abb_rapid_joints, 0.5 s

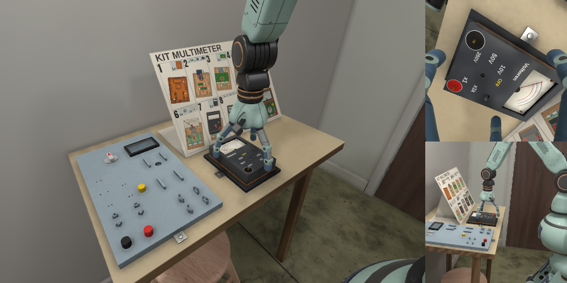R joints 8 32 116 2 25 -17, 420 -59 42, 0 0 -100, 99 12 0, 142, tips 0 -79 146, 68 39 146, -68 39 147. Torso joints 290. Camera 33 255 399, 73 -40 -55, -49 -87 -1
MoveAbsJ [7.6,32.0,116.0,2.5,25.4,-17.0], vmax, fine, tool0;
g_MoveTo 141.8;
Set_thumb [0.0,-79.0,146.4];
Set_index [68.3,39.2,146.2];
Set_middle [-68.5,39.2,146.8];
Set_torso [290.0];

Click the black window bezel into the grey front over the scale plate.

MoveAbsJ [0.6,30.5,114.1,0.4,28.6,-18.7], vmax, fine, tool0;
g_MoveTo 108.2;
Set_thumb [0.0,-63.8,146.6];
Set_index [49.7,29.1,146.5];
Set_middle [-52.6,30.3,146.6];
